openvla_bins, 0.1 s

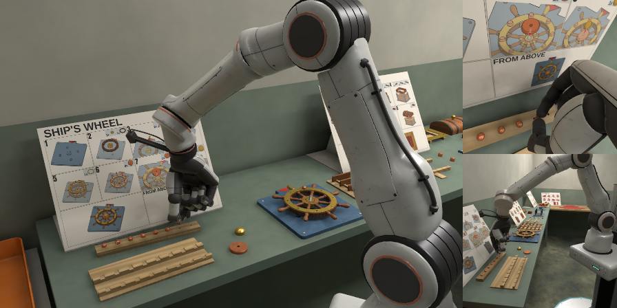R -128 173 1075, -12 99 4, 31 0 95, 0, tips 24 53 155, 26 78 156, 9 64 89, -14 61 80, -31 59 72. Base. Camera 603, -1 -92 -38

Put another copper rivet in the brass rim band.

140 117 129 129 133 130 0 128 128 128 128 128 128 128 128 128 128 128 128 128 128 128 128 128 128
